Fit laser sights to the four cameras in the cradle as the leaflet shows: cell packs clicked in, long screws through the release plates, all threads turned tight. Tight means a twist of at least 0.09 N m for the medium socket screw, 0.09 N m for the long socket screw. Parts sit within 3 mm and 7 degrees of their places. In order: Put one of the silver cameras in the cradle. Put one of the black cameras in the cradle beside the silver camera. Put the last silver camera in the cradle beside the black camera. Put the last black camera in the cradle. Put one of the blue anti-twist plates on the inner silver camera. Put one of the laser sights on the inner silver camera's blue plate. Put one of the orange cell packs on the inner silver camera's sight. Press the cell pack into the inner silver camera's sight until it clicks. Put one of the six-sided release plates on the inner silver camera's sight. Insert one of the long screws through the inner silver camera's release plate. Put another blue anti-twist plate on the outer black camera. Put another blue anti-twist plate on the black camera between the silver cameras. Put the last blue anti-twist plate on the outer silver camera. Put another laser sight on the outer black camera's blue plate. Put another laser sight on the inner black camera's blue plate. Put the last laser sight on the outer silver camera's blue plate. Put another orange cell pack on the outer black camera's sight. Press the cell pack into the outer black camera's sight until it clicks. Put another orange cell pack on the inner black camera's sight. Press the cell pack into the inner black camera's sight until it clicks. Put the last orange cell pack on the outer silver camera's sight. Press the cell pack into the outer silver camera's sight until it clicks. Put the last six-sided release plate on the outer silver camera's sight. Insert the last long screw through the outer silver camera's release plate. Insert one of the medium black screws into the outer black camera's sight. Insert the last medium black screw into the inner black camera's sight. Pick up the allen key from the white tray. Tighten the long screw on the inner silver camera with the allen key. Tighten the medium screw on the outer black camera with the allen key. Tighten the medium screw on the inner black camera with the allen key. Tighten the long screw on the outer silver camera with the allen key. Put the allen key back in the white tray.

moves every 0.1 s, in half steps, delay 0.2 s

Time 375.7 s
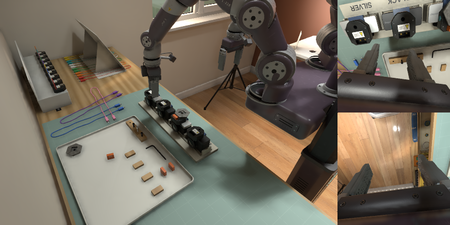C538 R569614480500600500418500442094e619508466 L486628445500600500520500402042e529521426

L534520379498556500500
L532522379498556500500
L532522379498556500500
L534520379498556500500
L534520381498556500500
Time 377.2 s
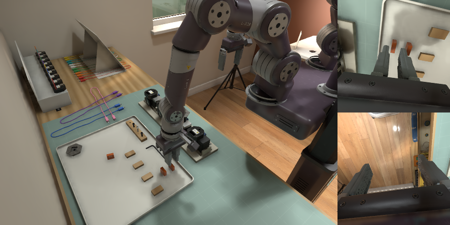C538 R569614480500600501418500442094e619508466 L503654375501600501419501441021e524529380

hold
hold
L502514500
L502526502
L502526502500502502500
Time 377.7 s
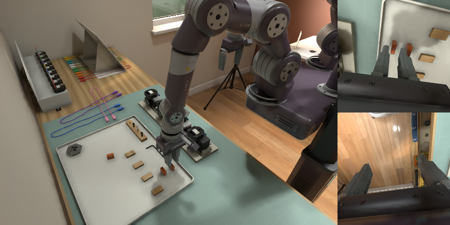C538 R569613480500600501418500442094e619508466 L503655375500600500419501441021e523530380

L502522502
L502512500
hold
hold
L502496500500500500478
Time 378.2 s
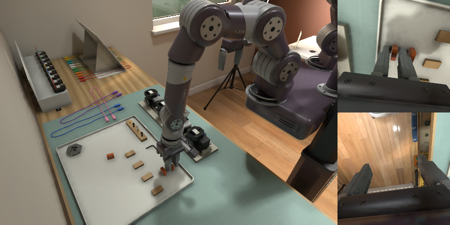C538 R569613480500600501418500442094e619508466 L503661375500600500418500442021e520536380

hold
hold
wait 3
L502494500
L502476500
L504454503
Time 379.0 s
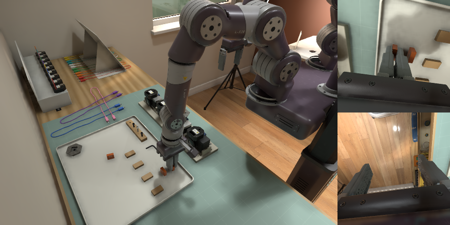C538 R569614480500600501418500442094e619508466 L503660375500600500418500442009e520536380

L511436510
L519426521
L533428537
L545432552
L553436559500502498500
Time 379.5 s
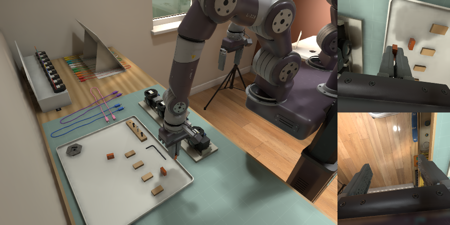C538 R569614480500600501418500442094e619508466 L506645378499600500418499442009e527524383

L554438562
L549446555
L542460546
L531494536502502498500
L523524527
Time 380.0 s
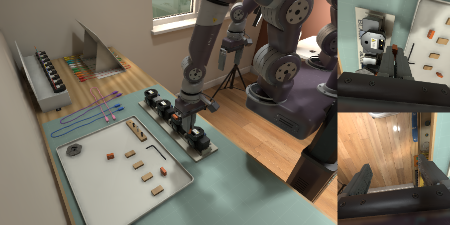C538 R570614480500600501418500442094e619508466 L519629393500600499418499443009e543508395

L512534514
L505530505
L504518501
L504504501
hold
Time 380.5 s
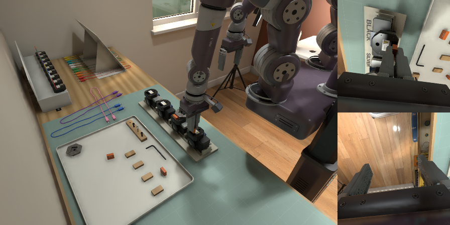C538 R569614480500600501418500442094e619508466 L523635398501600500417501444009e541510398

hold
L502500500
L502504498
L504508499
L504510501
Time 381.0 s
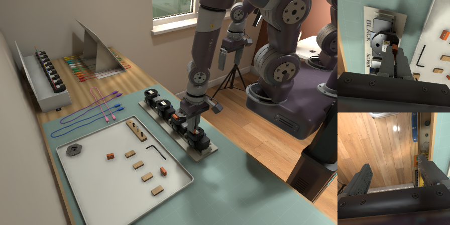C538 R569614480500600501418500442094e619508466 L523636398500600500417500444009e540511398

L502508500
L502506500
hold
hold
hold
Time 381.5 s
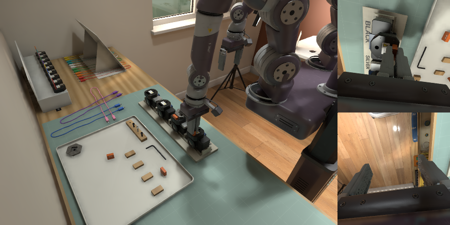C538 R569614480500600501418500442094e619508466 L523639398500600500417500444009e538513398

L502498500500500500529
hold
hold
hold
Re500502500 Le488498498
Re500504500 Le478496499
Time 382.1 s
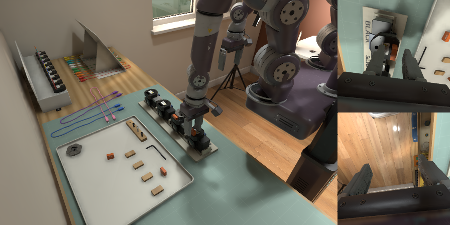C538 R569614480500600501418500442094e619508466 L523639398501600500417501444038e538513398

hold
hold
hold
L502492500
L502480500
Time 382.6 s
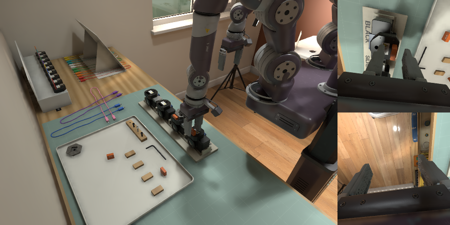C538 R569614480500600501418500442094e619509466 L523639398501600500417501444038e535513398

L504474503499500504500
L506480503495500509500
L508488503490498513500
L510492503485498518500e458486527
Re500502500 L513496506478498529500e443488547
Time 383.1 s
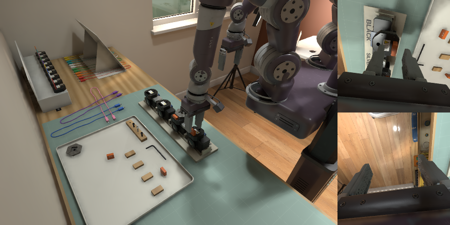C538 R569614480500600501418500442094e620509466 L523635398497600498417497444038e542509399

L511500520474500543500e450500574
Re498496502 L497498538476502561500e478514592
Re494490501 L482496558486506571500e493522598
Re496494501 L476504571502510563500e497532586
Re498498500 L488512559511508540500e499532556
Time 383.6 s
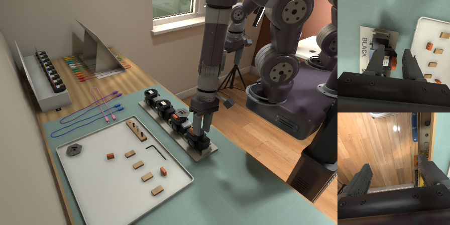C538 R569613480500600501418500442094e620509466 L530634392491596473419477446038e543510406

hold
hold
hold
hold
hold
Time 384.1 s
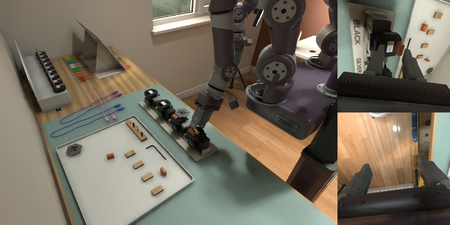C538 R569614480500600501418500442094e619508466 L527636401463589475427455449038e543515418

hold
L504500501
hold
hold
hold
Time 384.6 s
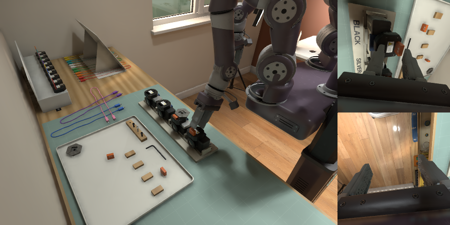C538 R569614480500600501418500442094e619508466 L527636401463589475427455449038e543515418

L502504500
L502510500500498498500
Re500498500 L502510500e501510496
L502508498502500498500e503506492
Re500498500 L500508498505500495500e502502484
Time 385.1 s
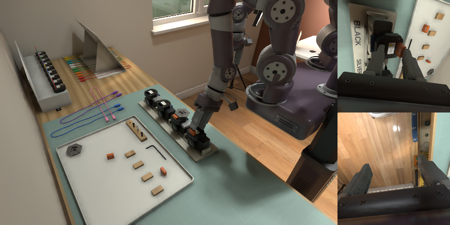C538 R569613480500600501418500442094e619508466 L527638401464590475427456448038e541517418

L500512498505500491500e496504481
Re500498500 L498514498505500491500e497506479
L499518496508500489500e493508479
L500520498508500489500e487510480
L500520498508500489500e484512482
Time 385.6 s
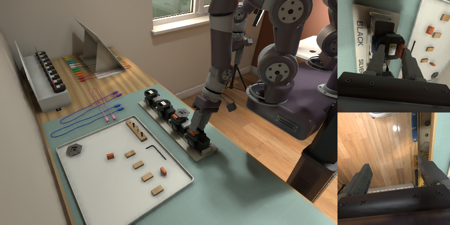C538 R570613480500600500418500442094e618508466 L527639401470593479424463446037e543516414

L500522498508500489500e484514484
L500522498508500487500e482514483
L500522498508500489500
L500520498507500491500
L500520498505498493500
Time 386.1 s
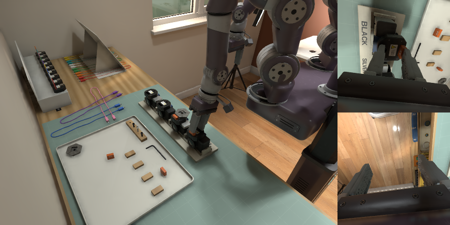C538 R570613480500600500418500442094e618507466 L526639401479597486421475444036e542515408

L500520498503498494500
hold
hold
hold
L502506498
L504492501
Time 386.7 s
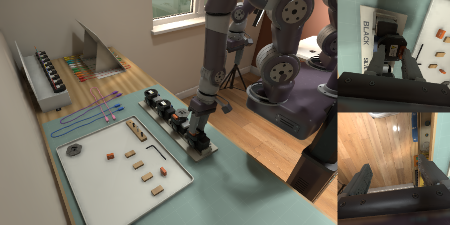C538 R570613480500600500418500442094e618507466 L526640401482598488420479444036e541514406

Re500502500 L502466500e525468495
Re500502500 L502442500500500498497e533448492
L502444498
L499458496
L493466491500500498500e519474490
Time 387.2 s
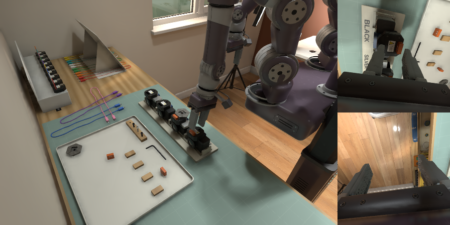C538 R569613480500600501418501442094e619508466 L526633400484598489420481443038e546508405

Re500504500 L484476484501500496500e512484483
L472496470503500494500
Re500502500 L459514456501500492487e444514468
L452526451501498490500
L449530447499498490500e439534462
